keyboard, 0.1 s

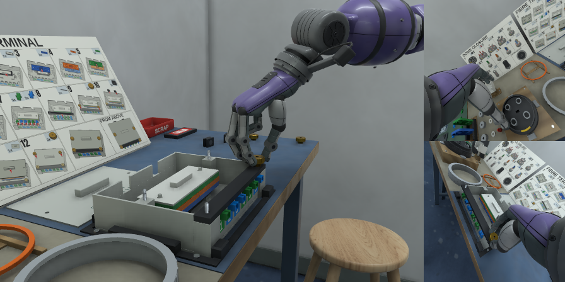R 74 177 579, 1 100 0, -98 1 -21, 13, tips 9 33 123, 24 59 125, 7 63 125, -10 41 57. L -211 -10 151, 0 100 0, 91 0 -42, 96, tips 15 12 123, 21 -106 124, 4 -106 125, -13 -107 122. Base. Camera 245, 0 25 97, 100 1 0

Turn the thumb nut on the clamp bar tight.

R> e2 x13
